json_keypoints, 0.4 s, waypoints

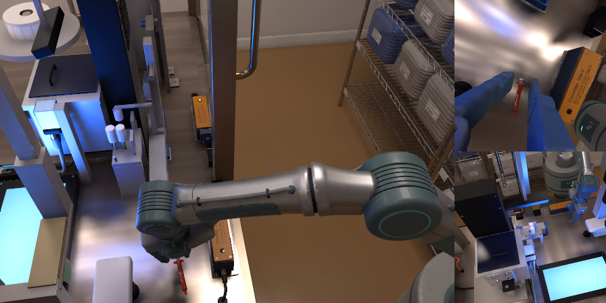R 691 -194 47, -9 -22 -97, -99 -7 11, 31. Camera 660 264 848, -10 -67 -73, -99 14 0
{"arm": {"points": [702.1, -167.6, 163.0, 716.0, -192.3, 43.6, 665.4, -195.8, 49.4]}}

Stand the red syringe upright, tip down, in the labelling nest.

{"arm": {"points": [704.7, -201.1, 154.0, 715.0, -202.7, 31.8, 664.5, -205.9, 38.2]}}
